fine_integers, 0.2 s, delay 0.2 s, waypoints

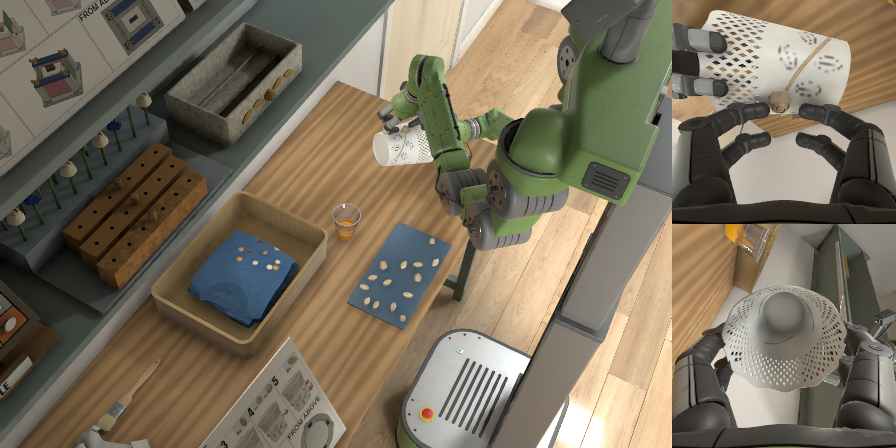R 437 -246 161, 57 81 14, -49 20 85, 112, tips 19 -65 147, 18 64 147, -18 64 147, -18 -62 147. L 488 -211 231, 27 -20 -94, 57 82 -1, 28, tips 18 22 131, 18 -22 131, -18 -22 130, -18 21 131. Base. Camera -22 1138 1606, 28 -55 -78, -87 -49 3
43720,-24599,16149,625,16476,15915,11206,1856,-6452,14705,1842,6353,14711,-1842,6355,14702,-1842,-6241,14707,48846,-21144,23066,8387,26806,-1633,2800,1830,2182,13093,1842,-2218,13085,-1842,-2172,13045,-1842,2145,13067,0,0,0

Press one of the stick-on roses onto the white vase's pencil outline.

43723,-24582,16168,544,16454,15860,9700,1831,-3361,15002,1942,2250,14813,-1742,2461,14804,-1742,-2646,14805,48894,-20973,23227,8218,26824,-1616,2845,1831,2185,13081,1842,-2198,13056,-1842,-2169,13008,-1842,2085,12979,30,-31,-3
